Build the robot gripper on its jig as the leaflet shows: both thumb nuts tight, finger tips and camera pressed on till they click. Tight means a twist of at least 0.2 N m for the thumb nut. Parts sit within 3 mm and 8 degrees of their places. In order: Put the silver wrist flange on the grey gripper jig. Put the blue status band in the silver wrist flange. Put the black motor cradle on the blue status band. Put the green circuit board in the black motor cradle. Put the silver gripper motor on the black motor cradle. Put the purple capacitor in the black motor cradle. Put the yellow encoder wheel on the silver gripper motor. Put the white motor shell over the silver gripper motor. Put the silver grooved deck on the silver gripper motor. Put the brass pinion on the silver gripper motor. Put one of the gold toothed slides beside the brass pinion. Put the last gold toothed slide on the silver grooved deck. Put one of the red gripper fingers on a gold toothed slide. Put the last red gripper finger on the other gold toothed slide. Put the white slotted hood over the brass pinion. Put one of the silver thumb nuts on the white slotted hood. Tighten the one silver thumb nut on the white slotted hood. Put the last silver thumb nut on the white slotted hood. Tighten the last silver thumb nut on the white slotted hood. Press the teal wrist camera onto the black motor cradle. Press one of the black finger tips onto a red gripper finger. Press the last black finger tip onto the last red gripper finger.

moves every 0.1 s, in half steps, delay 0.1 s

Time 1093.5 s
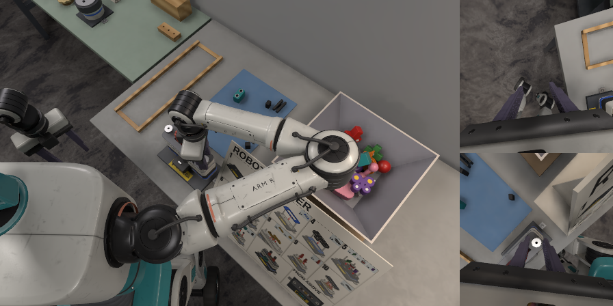C565 R467698337500600500507500400035e533623303 L368698344500600500576500565070e297607338

R500500500498480499500
hold
hold
hold
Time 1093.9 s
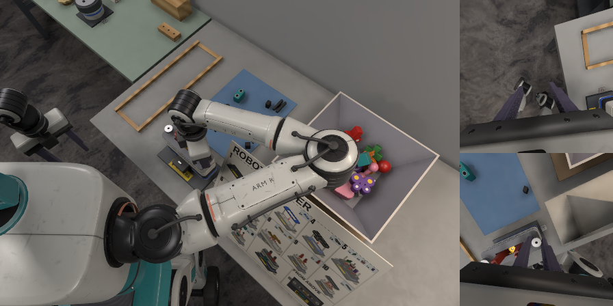C565 R467698337500600499525499403025e533623303 L368698344500600500576500565070e297607338

R500500500502508501500
R500500500502544501500
R500500500500584500490
R500500500500600500500
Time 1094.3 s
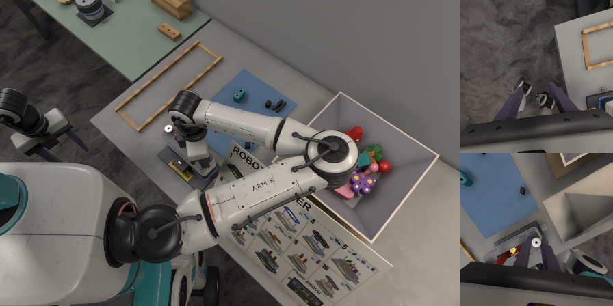C565 R467698337500600500501500400024e533623303 L368698344500600500576500565070e297607338

R500500500500602500500e500498500
R500500500500604500500
R500500500500604500500
R500500500500602500500e498496501
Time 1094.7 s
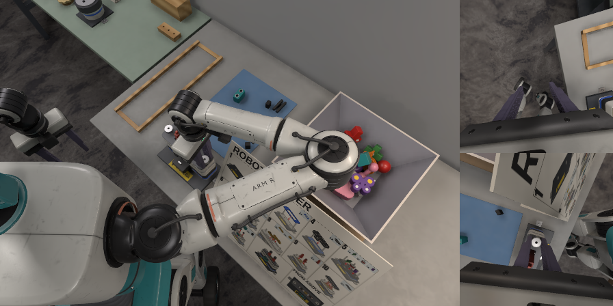C565 R467698337500600500430500429024e533623303 L368698344500600500576500565070e297606338

R500500500500602500500
R500500500500604500500
R500500500500596500511
R500500500500560500500
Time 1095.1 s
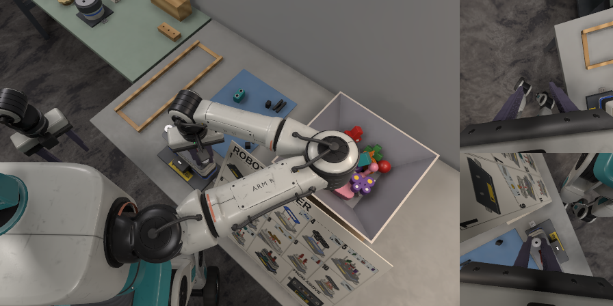C565 R467698337500600500400500499024e533623303 L368698344500600500576500565070e297607338

hold
hold
hold
hold
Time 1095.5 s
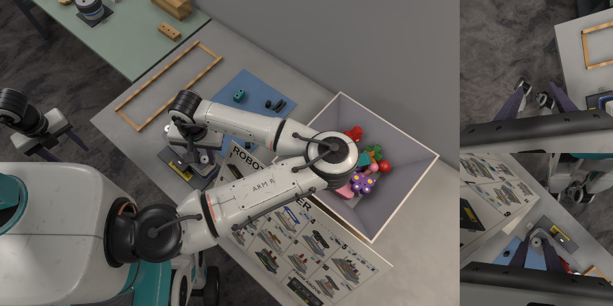C565 R467698337500600500401500516035e534623303 L368698344500600500576500565070e297607338

hold
hold
R500500500500456500500
R500500500500412500500e500496500
R500500500500398500500
